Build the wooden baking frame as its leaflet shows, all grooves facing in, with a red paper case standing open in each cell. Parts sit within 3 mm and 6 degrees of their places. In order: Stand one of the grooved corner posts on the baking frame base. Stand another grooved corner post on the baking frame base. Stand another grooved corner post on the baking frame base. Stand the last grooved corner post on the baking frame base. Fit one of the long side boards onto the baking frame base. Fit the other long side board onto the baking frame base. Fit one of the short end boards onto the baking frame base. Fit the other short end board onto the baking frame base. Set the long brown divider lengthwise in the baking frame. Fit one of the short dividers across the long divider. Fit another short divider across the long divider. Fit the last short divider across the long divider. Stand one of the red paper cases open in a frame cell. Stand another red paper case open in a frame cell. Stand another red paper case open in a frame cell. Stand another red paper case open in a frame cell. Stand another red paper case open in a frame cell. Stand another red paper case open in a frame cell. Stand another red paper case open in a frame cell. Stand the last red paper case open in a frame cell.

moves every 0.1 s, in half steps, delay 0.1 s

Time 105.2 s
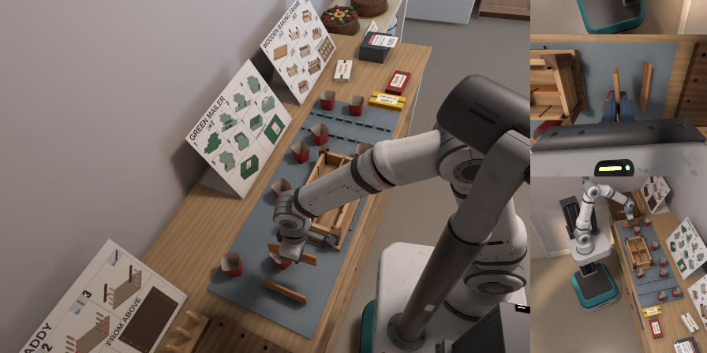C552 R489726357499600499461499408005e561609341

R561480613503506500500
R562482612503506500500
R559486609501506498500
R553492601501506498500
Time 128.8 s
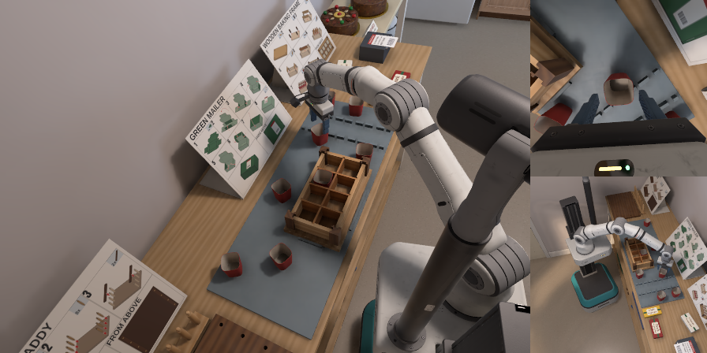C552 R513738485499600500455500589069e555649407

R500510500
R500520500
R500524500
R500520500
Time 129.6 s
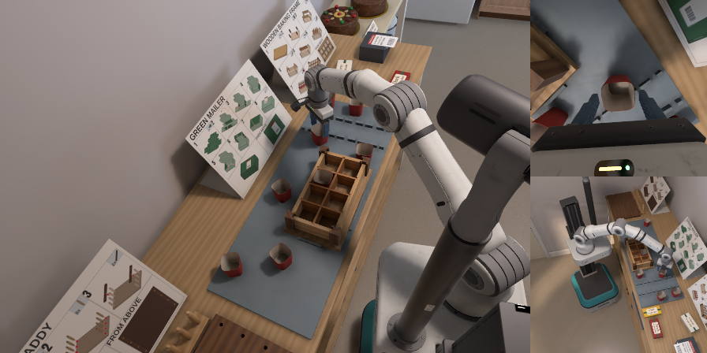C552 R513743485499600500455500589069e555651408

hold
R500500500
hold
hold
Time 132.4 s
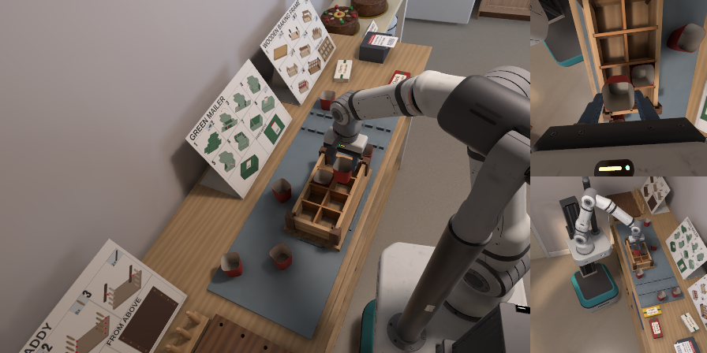C552 R526718420497600502412496548055e575608358

R501504498
hold
R500500500
R500502500
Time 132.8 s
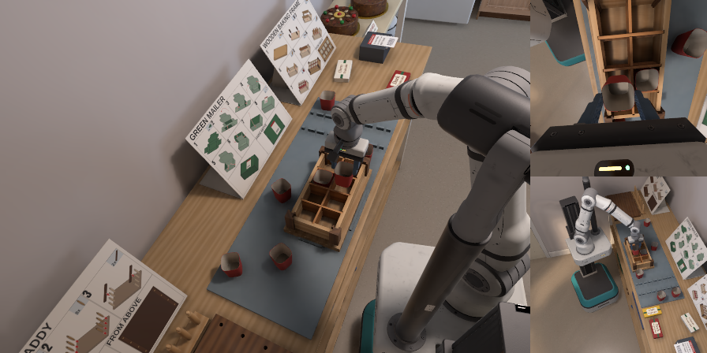C552 R526720419497600501411497546055e575608358

R500520500
R500540500500498500500
R499554502
R499556502
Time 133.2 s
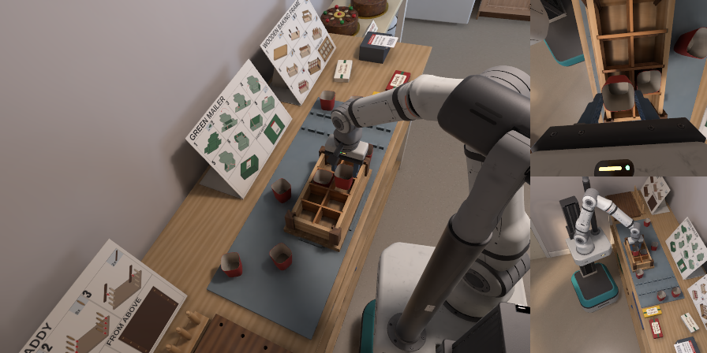C552 R526725419498600501411497546055e573609360

R500550500
R500538500
R500526500
R500518500
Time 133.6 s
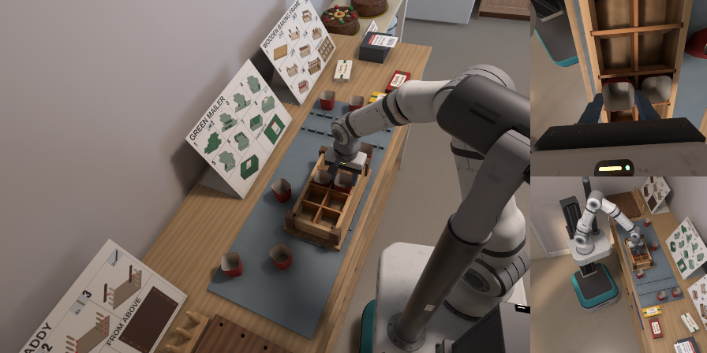C552 R526735419497600501411497546055e569612365

R500508500
hold
hold
hold
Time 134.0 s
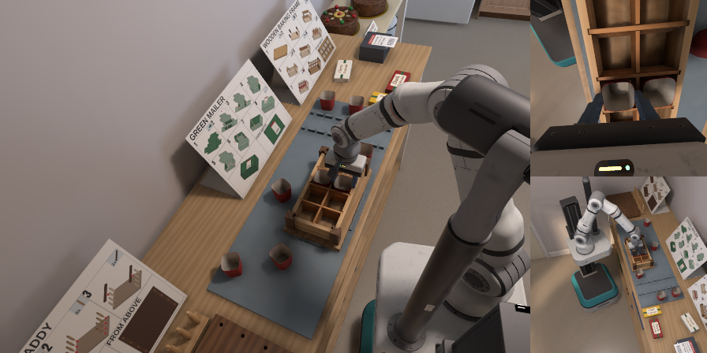C552 R526738419497600501411497546055e568612367

R500500500500500500510
R500500500500500500504
hold
hold
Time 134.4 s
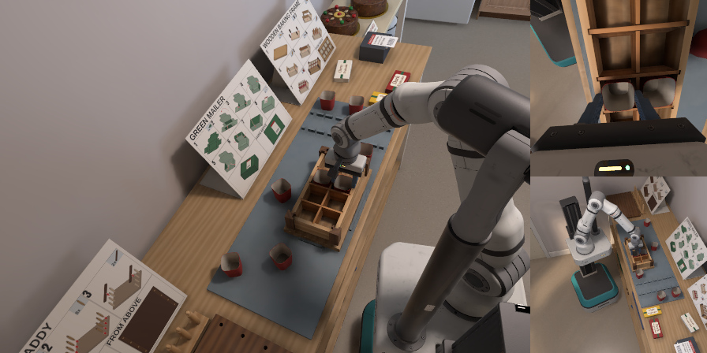C552 R526738419497600501411497546055e568612367

R500496500
R500480500
R502464501
R509458513500498500500
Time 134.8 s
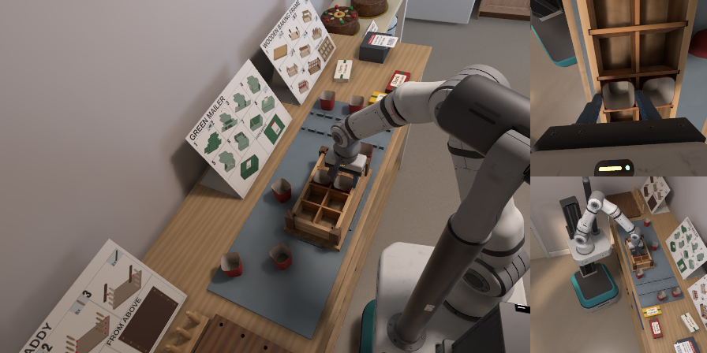C552 R526736419497600501411497546059e569612366

R521464531500494500510
R537476558500490500500
R550486580500486497500
R556494594500484497500
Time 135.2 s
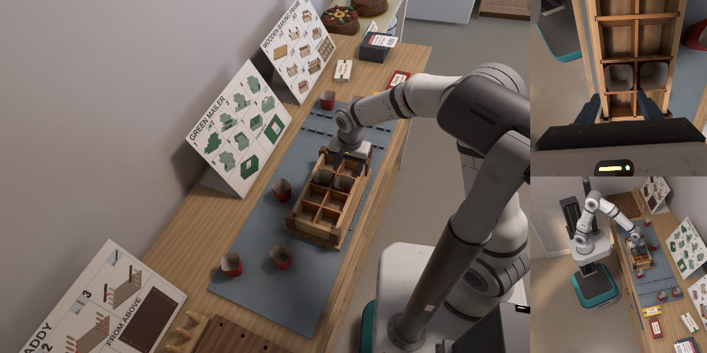C552 R530728426497600501409497542068e573611365

R559500596500484497500
R559506594500484497500
R553512586501484498500
R537522561500488500500
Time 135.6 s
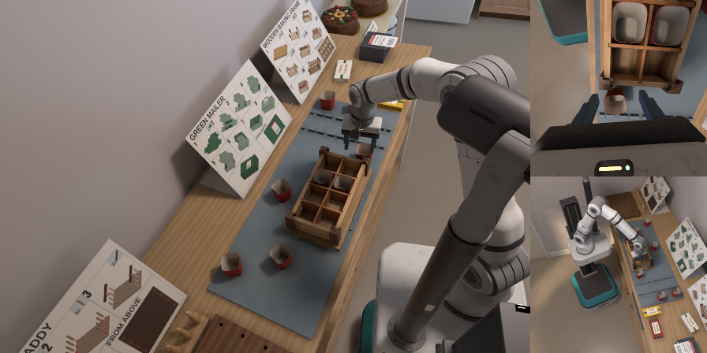C552 R543728447499600500405499531069e575615377

R522530535
R510538516501498498500
R502540504
R498526499
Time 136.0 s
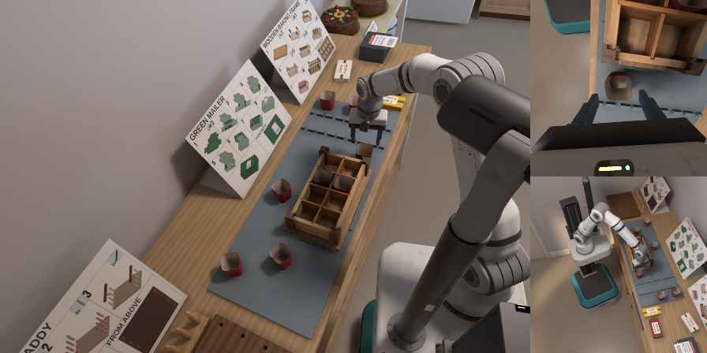C552 R549735456499600500403499525069e575620386

R500510497
hold
hold
R499510502
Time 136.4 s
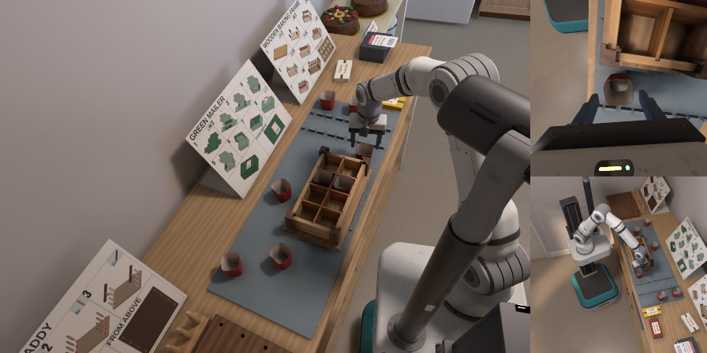C552 R549738456499600500403499525069e575621387

R500520500
R500524500
R500520500
hold
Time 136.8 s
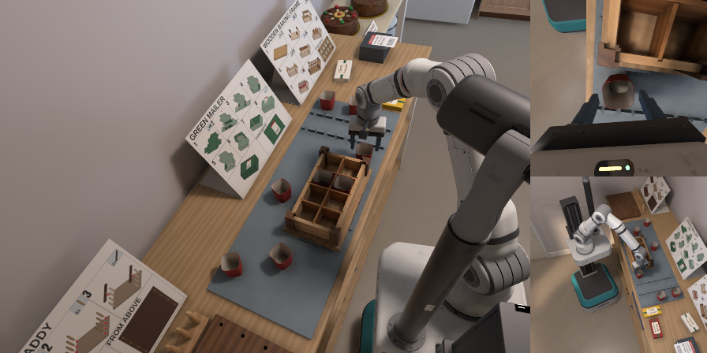C552 R549742456499600500403499525069e574623389

hold
R500500500500500500483
hold
hold
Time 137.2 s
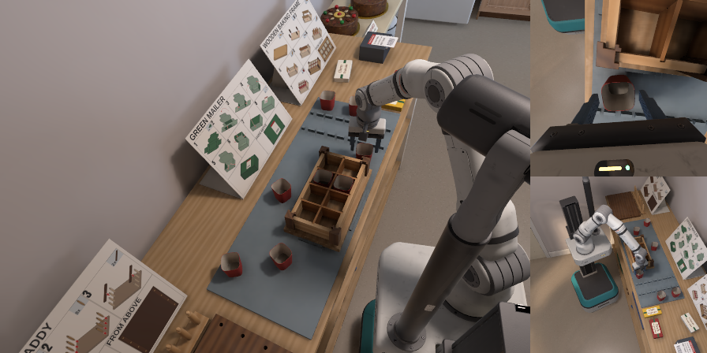C552 R549743456499600500403499525069e574623390

hold
hold
hold
hold
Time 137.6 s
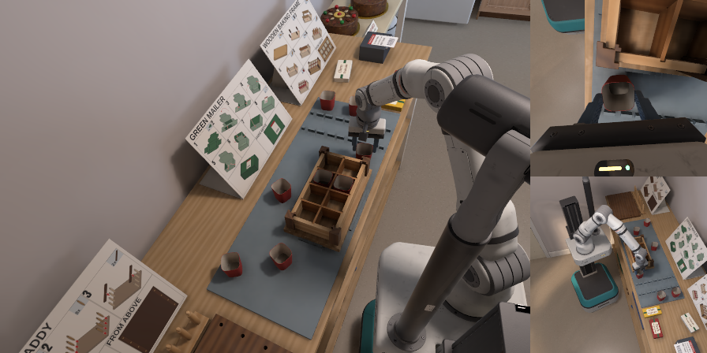C552 R549743456499600500403499525055e574623390

hold
R501476498
R501452498
R501428498
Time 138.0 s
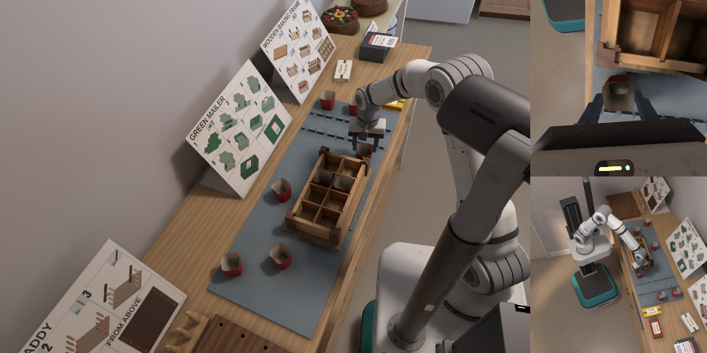C552 R549741456499600500403499525055e574622389

R500414500
R499410502
R498416496
R492436485500502500500
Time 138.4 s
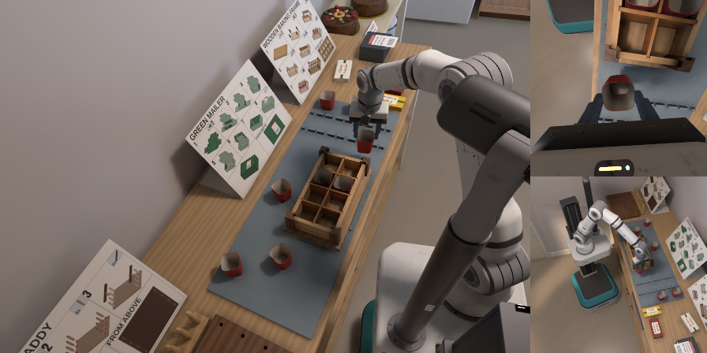C552 R549724456499600501403499525055e577617381

R481458470500504500500
R465480443500508500500
R450496417498510499500
R442506402500512500500
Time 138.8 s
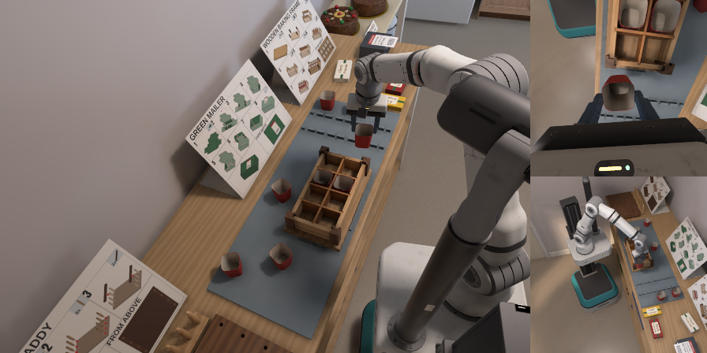C552 R544714449499600501404499528055e578612372

R440514398500512500500
R439516397500512500500
R439516397500514500500
R439514399499514502500
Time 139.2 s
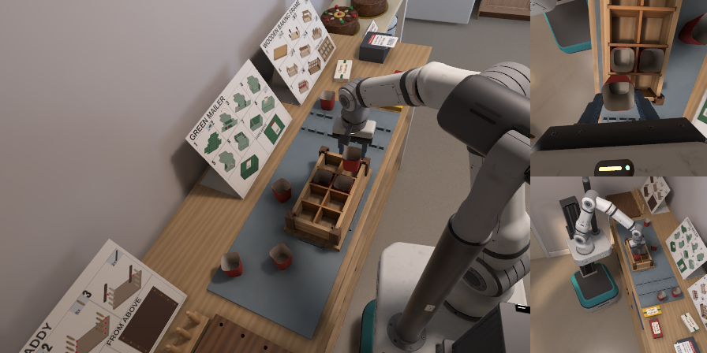C552 R532716427500600501407499537055e576608360

R444514406497512500500
R458514426497508500500
R469512450500506500500
R484506476
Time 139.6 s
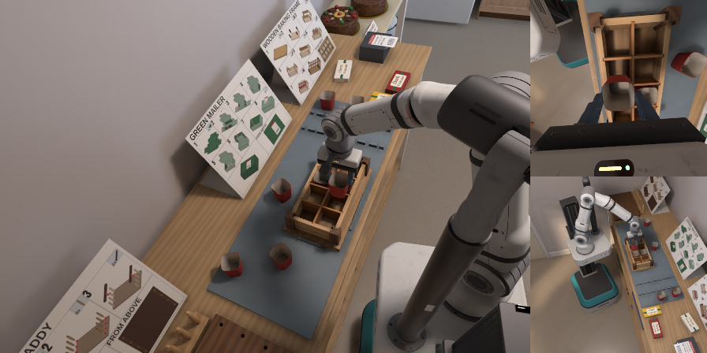C552 R520719407500600501411500545055e574607353

hold
hold
hold
R500520500499500502500
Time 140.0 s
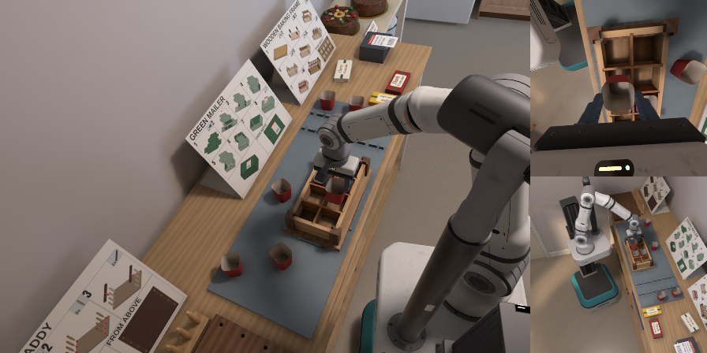C552 R518720404500600501411500546055e573607352

R500542500
R502556501
R500556500
R500550500
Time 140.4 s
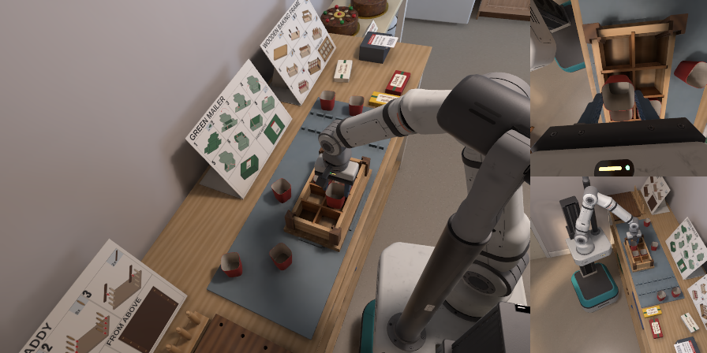C552 R518728404500600500411500546055e570608355

R500540500
R500526500
R500516500
R500508500
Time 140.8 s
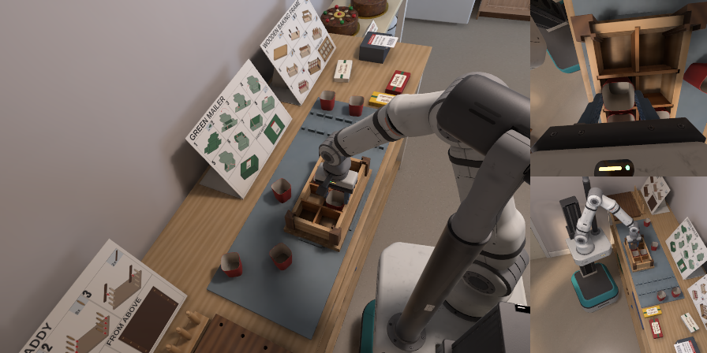C552 R518737404500600500411500546055e566611360

hold
R500500500
hold
R500500500500500500504
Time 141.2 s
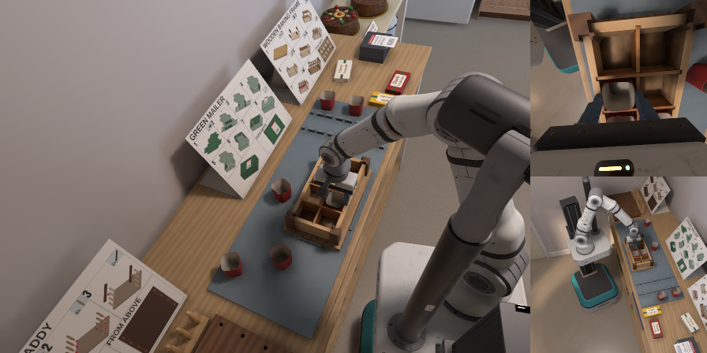C552 R518738404500600501411499546055e565611360

hold
hold
hold
R500496500
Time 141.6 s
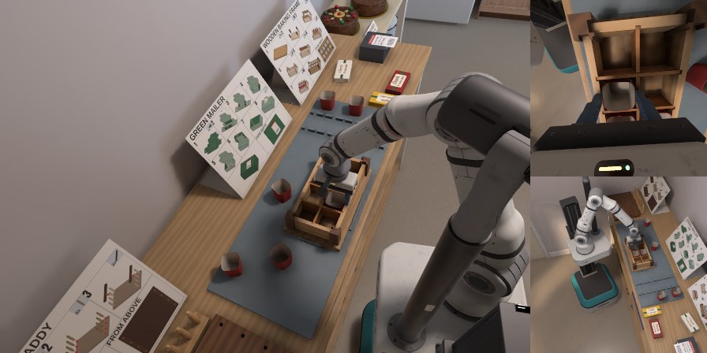C552 R518738404500600501411499546059e565611360

R500482500
R497466500
R486464507500506500500
R468472515500510500510
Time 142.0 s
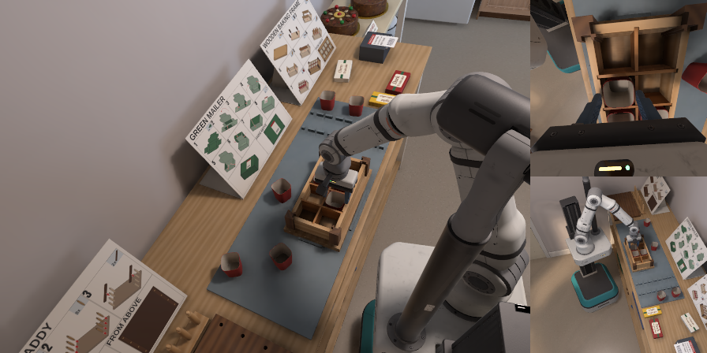C552 R518734404500600501411499546059e567610358

R440486530498518499500
R417496541500526500500
R403504548500530500500
R401508550499532502500
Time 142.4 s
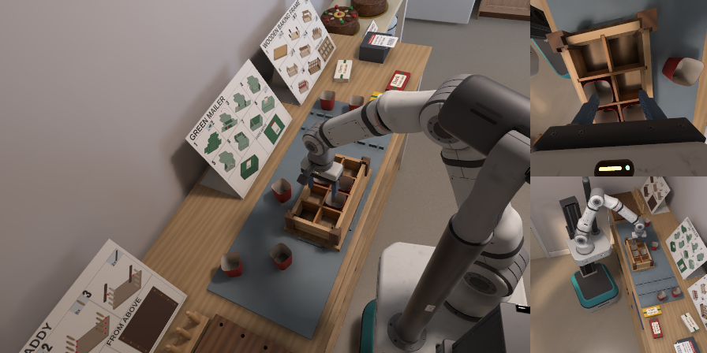C552 R506730410500600500418500558069e561613362

R400510548500532503500
R403510548502530501500
R418512540502524501500
R438518529502518501500
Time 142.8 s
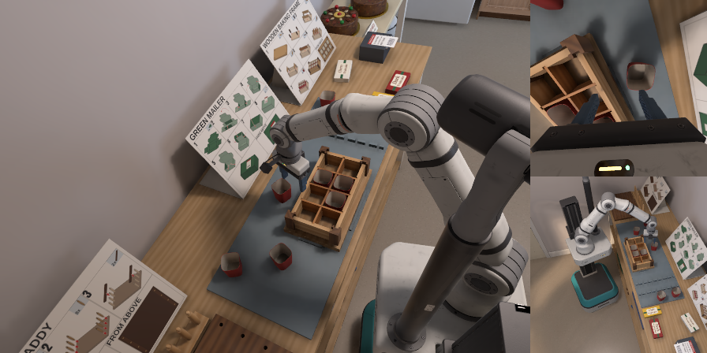C552 R484732420500600500434500575069e546624371

R467524517502512501500
R488526508
R497516503
R500504500499500502500
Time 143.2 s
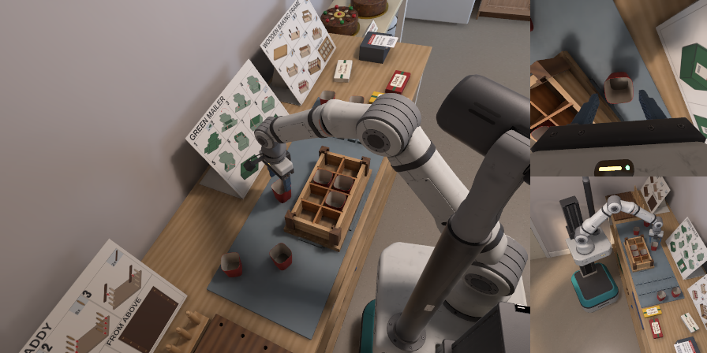C552 R476737425500600500442499581069e540631376

hold
hold
R500512500
R500522500
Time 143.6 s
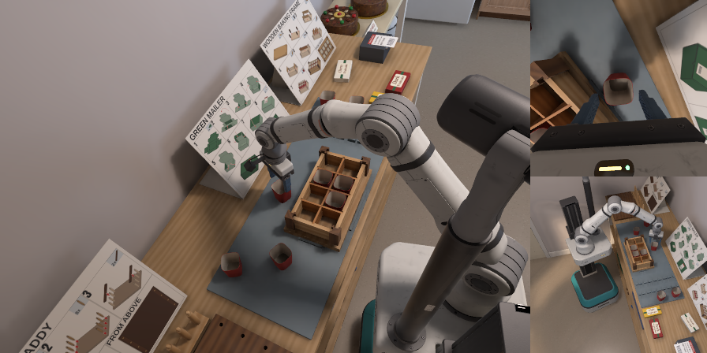C552 R476738425499600500442500581069e539631376

R500524500
R501520498
R501512498
hold
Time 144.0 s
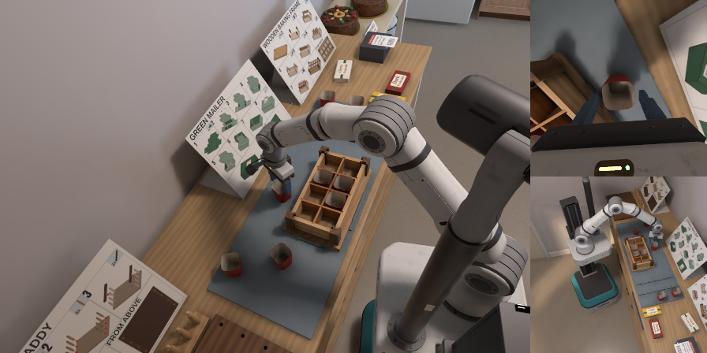C552 R476743425499600500442500581069e538633377

hold
R500500500500500500483
hold
hold
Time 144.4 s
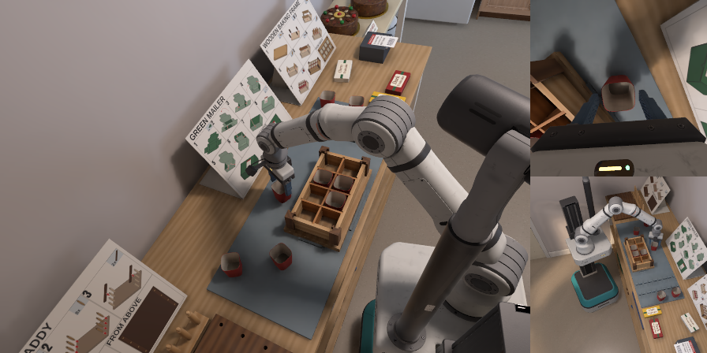C552 R476743425499600500442500581069e538633377

hold
hold
hold
hold
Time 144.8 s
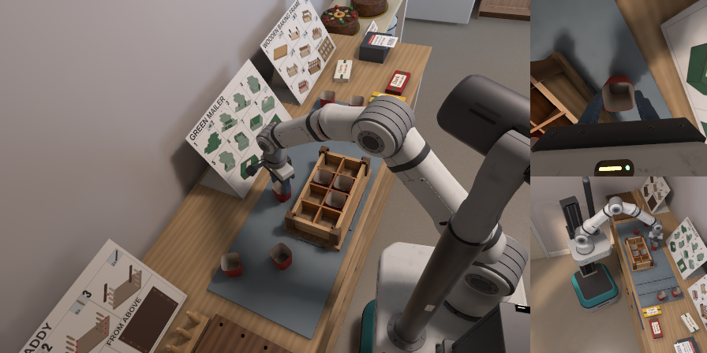C552 R476743425499600500442500581055e538633377

hold
R500476500
R500450500
R501424498
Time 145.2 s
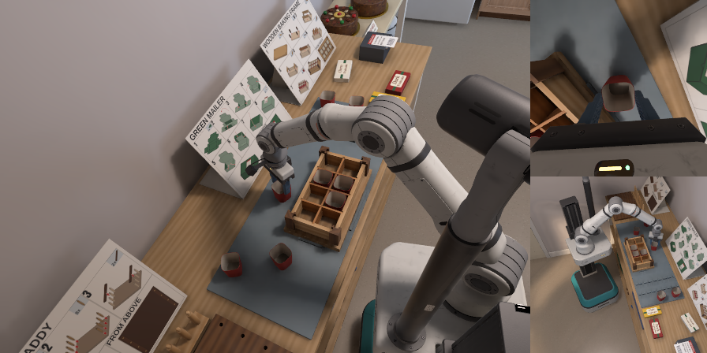C552 R476742425499600500442500581055e538632377

R501412498
R504418498500498500500
R512436495500494500500
R537460482498480499500
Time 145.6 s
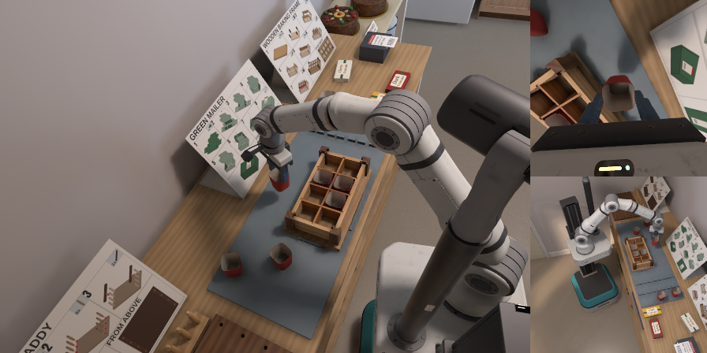C552 R476724424499600500441499581055e544626373

R566478467498466499500
R590494457498456499500
R599504453498452496500
R582508460498460496500
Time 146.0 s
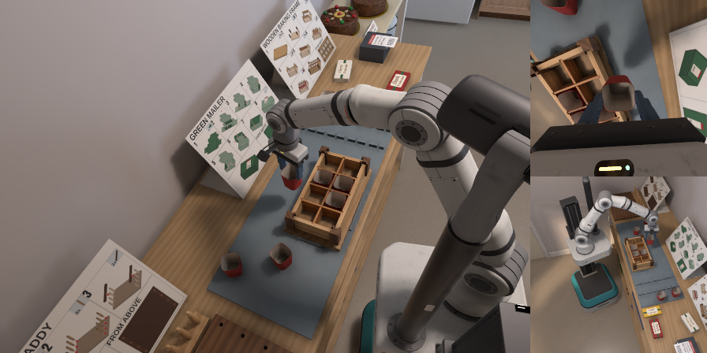C552 R489719418499600499424500565055e554618366

R559508472498472499500
R530504486498484499500
hold
R500500500
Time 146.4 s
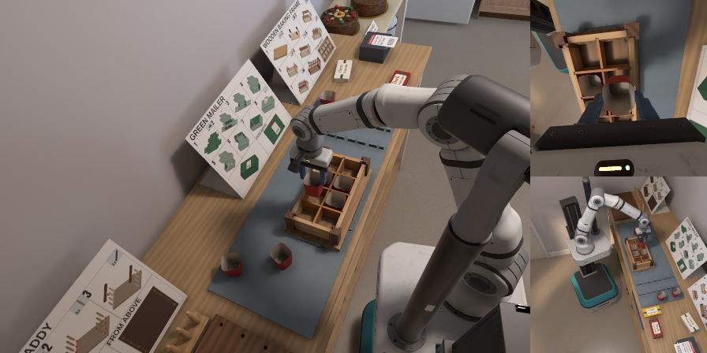C552 R503720412501600499411501547055e562612361

hold
R500502500
R497520500
R497540500
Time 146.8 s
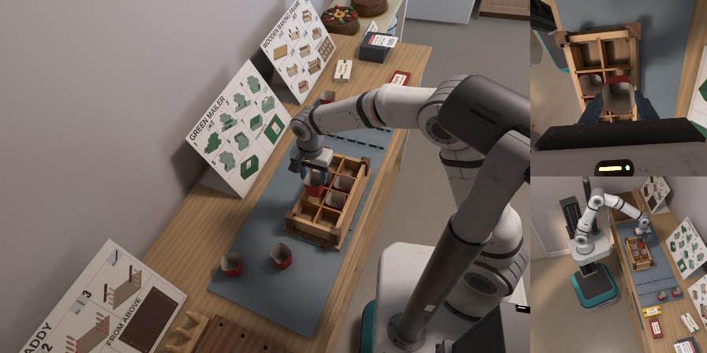C552 R503720412501600499411502546055e562612361

R500554500500498500500
R500558500
R500550500
R500538500
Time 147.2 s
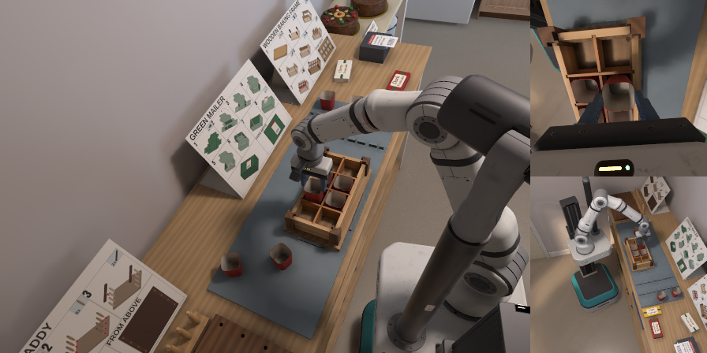C552 R502731412502600498411502545055e557615365

R501528498
R501518498
R500508500
hold
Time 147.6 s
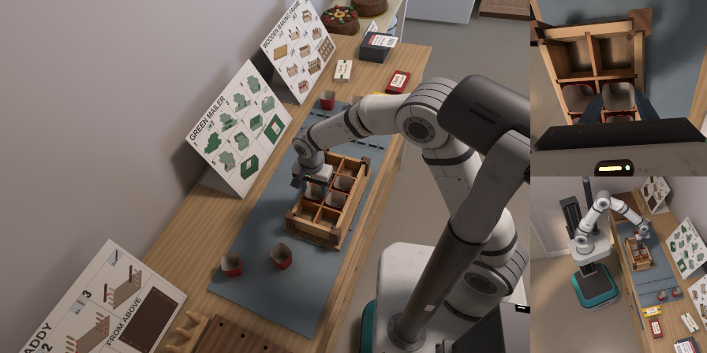C552 R502738412501600499411502546055e555617367

hold
R500500500500500500504
hold
hold
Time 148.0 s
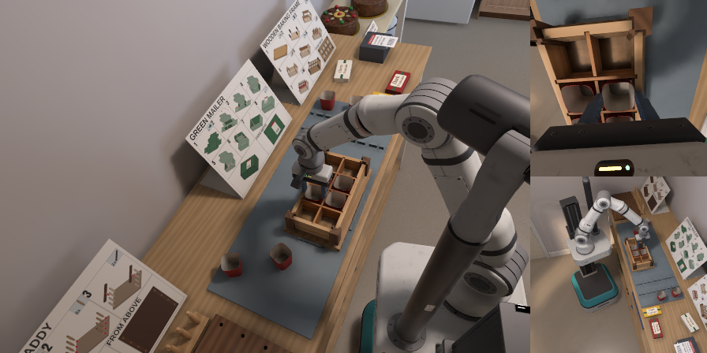C552 R502738412501600499411502546055e555618367

hold
R500496500
R500476500
R500454500
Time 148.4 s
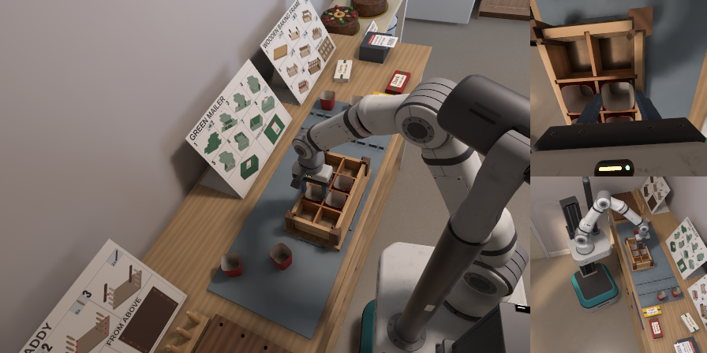C552 R502738412501600499411502546059e555617367

R497444497
R488446490500498500500
R463464473500492500500
R438484452500484500510
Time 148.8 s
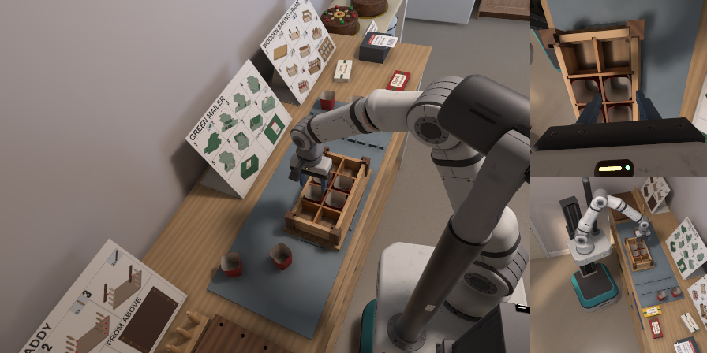C552 R501727411501600499411502545059e559614363

R417504436500480500500
R406516429500478500500
R401520425502476501500
R399522424500476503500
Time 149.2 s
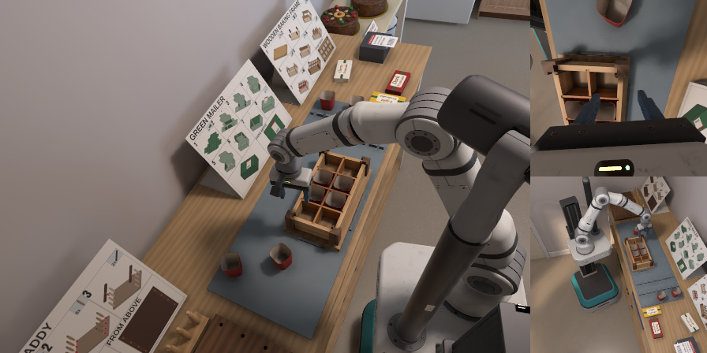C552 R485727398502600499405502532069e551617359

R401522425500476503500
R401522425499476502500
R401522425499476502500
R401522425500476503500
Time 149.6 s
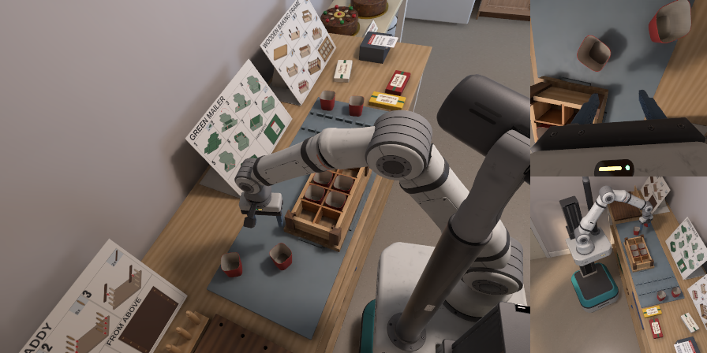C552 R463731382501600500401501515069e537623354

R403522426500476503500
R409520431500478503500
R431518448499484502500
R455514466499488502500
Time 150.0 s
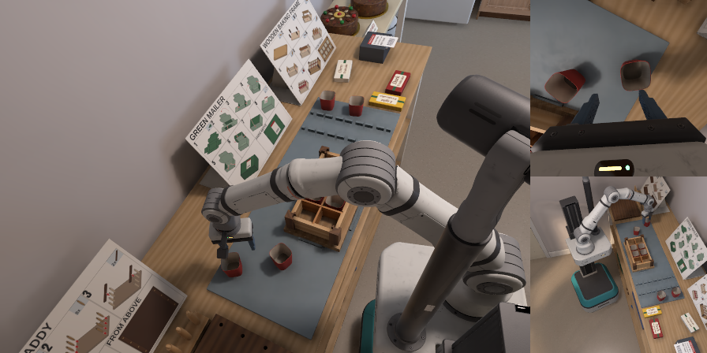C552 R442736365500600500400500497069e523634348

R479508485
R493502496
hold
hold
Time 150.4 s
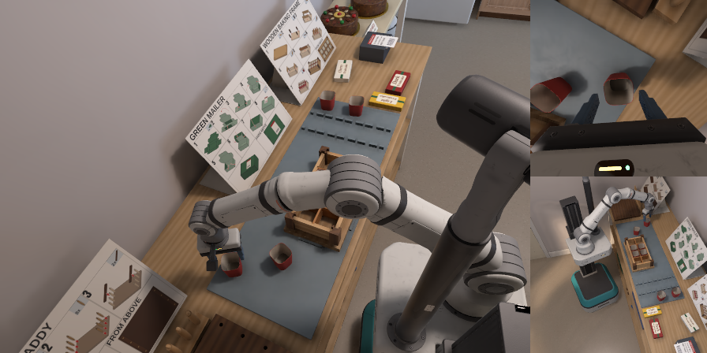C552 R436738361500600500400500492069e519638346

R500510500
R500520500
R500524500
R500520500
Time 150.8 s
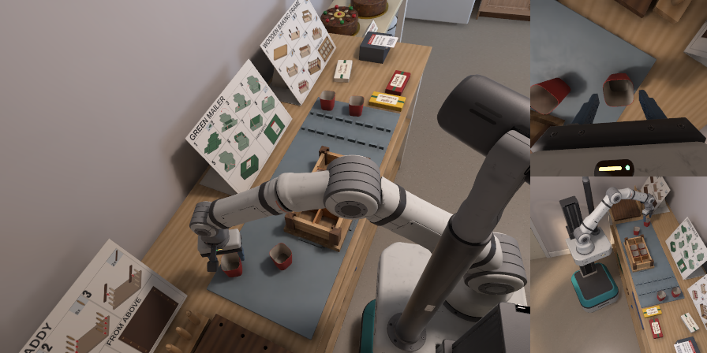C552 R436740361500600500400500492069e518639347

R500512500
hold
hold
R500498500499500502483
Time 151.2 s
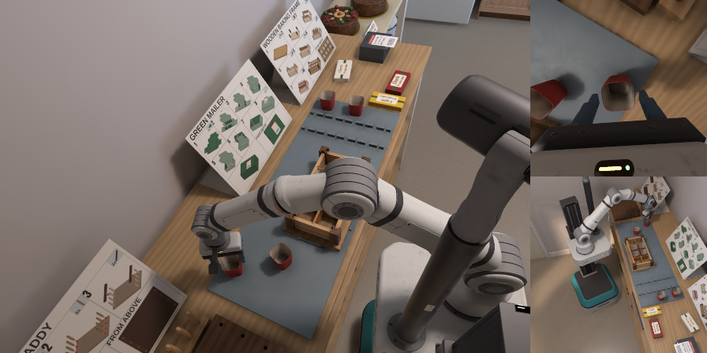C552 R436743361500600500400500492069e517640347

hold
hold
hold
hold
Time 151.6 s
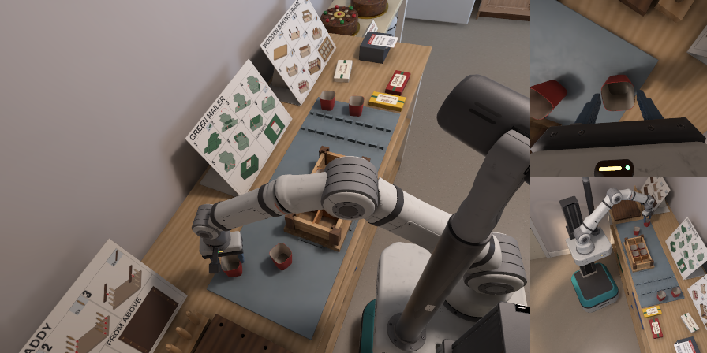C552 R436743361499600499400499492057e518640347

hold
hold
hold
R500478500
